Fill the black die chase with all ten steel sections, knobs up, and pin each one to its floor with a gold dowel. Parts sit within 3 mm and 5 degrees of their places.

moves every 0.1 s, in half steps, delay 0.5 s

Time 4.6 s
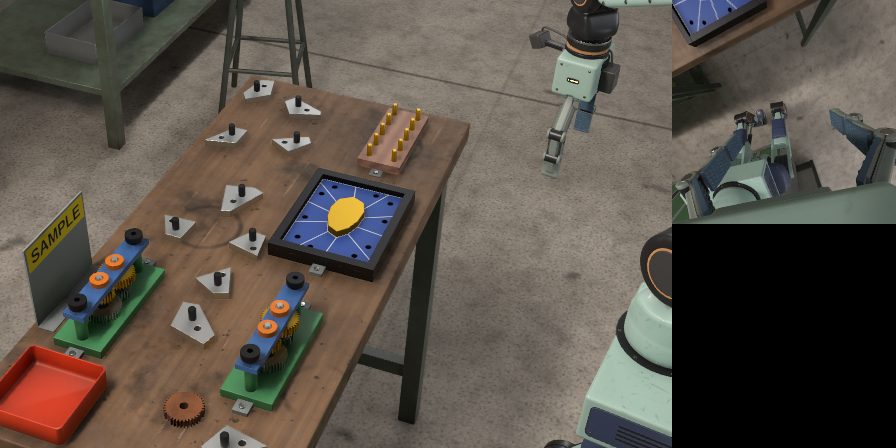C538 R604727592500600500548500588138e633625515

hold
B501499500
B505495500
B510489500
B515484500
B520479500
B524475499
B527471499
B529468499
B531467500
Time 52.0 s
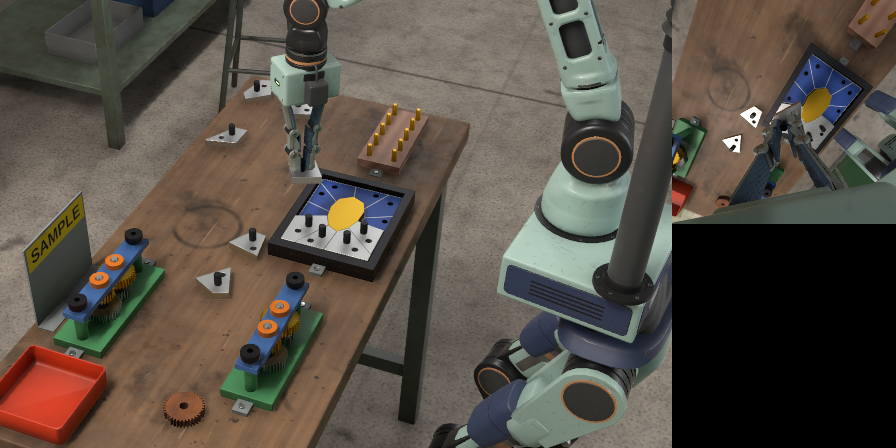C538 R506745606497600500594502533012e584630592

R517518501500510497500
R506506500
hold
hold
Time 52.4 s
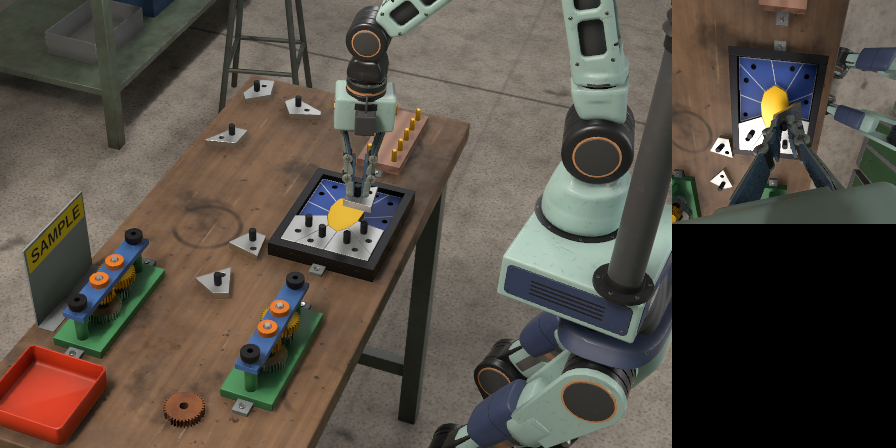C538 R527758607498600500600502494012e591628591

R500502500
R501508501500498500500
R501512501
R500512500
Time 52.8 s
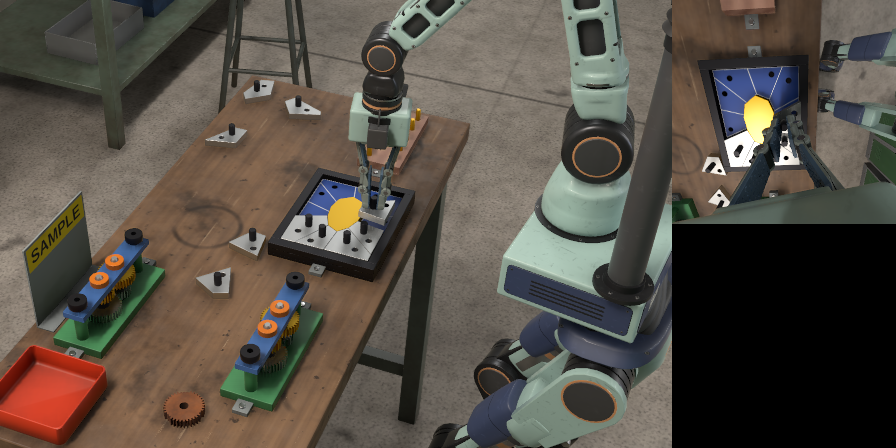C538 R531762607499600500599501487012e590628591

R499512501
R500512500
R500512500
R499512499
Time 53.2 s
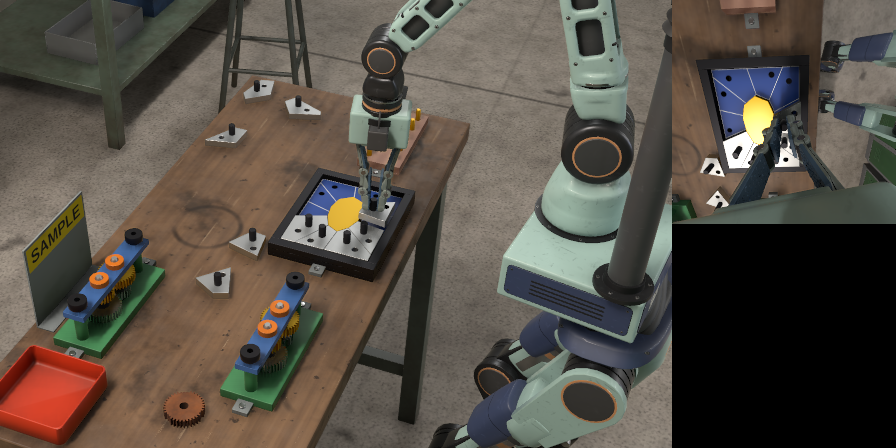C538 R531764607499600500599501488012e589629592

R499508499
hold
hold
R500504500500500500510
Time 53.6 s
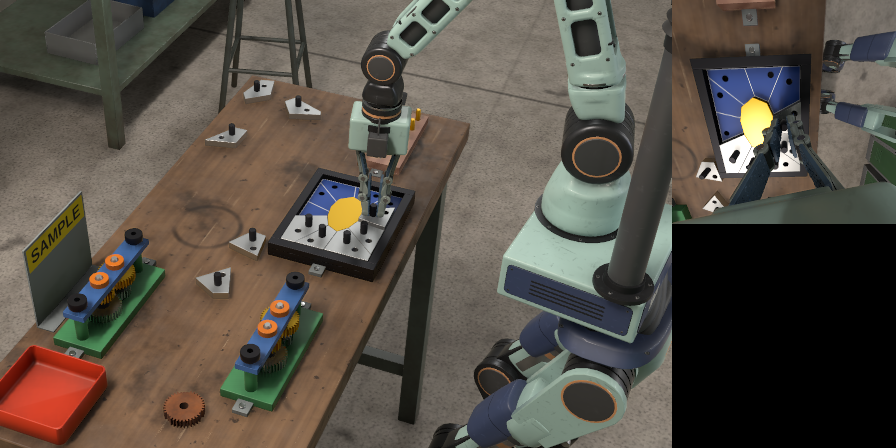C538 R531767608499600500599501488012e586630592

R500504500500500500508
hold
hold
R500494500
R500486500
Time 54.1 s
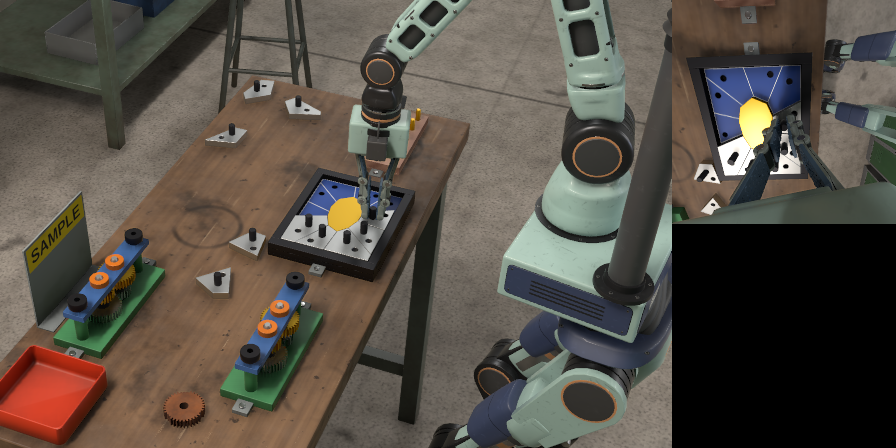C538 R531767607499600500599501488012e585630592

R500470500500500500505
R499450501
R494442514501496499500
R484446533504492499500
